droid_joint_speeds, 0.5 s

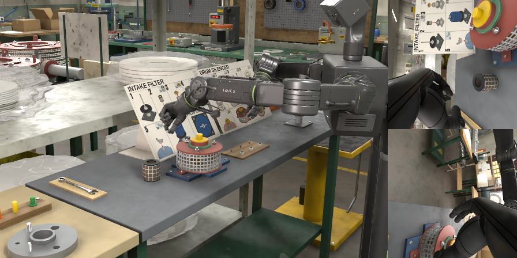R joints 80 46 -71 138 74 -60 -18, 386 -16 183, 51 11 -85, -20 98 0, 60, tips 13 3 105, 20 75 105, 5 75 105, -8 34 56, -18 33 50. L joints 106 56 -106 93 89 -38 -37, 639 258 182, 52 25 -82, -42 91 0, 11, tips 15 -23 90, 15 -56 92, 6 -37 62, -8 -34 56, -18 -33 50. Torso joints 644. Base. Camera 388 1690 614, 11 -95 -28, -99 -12 1

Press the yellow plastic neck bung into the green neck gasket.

done
